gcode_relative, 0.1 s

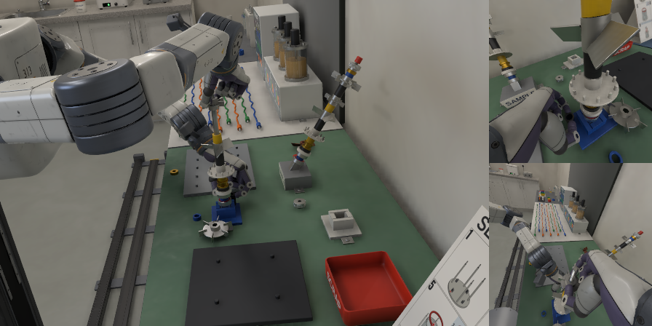R 471 20 282, -37 25 -90, 53 85 1, 9, tips 17 30 106, 18 63 108, 7 45 63, -10 43 56, -22 41 51. L 490 54 24, -8 -45 -89, -99 17 0, 6, tips 18 -31 106, 18 -62 108, 7 -43 64, -10 -41 58, -21 -39 52. Camera 491 -976 612, 3 90 -43, 99 -8 -9

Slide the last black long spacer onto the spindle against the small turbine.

T1 G91 G1 X-0.1 Y0.1 Z-14.3 A0.0 B0.0 C0.0 S0.0
T2 G91 G1 X0.0 Y0.0 Z0.0 A0.0 B0.0 C0.0 S0.0
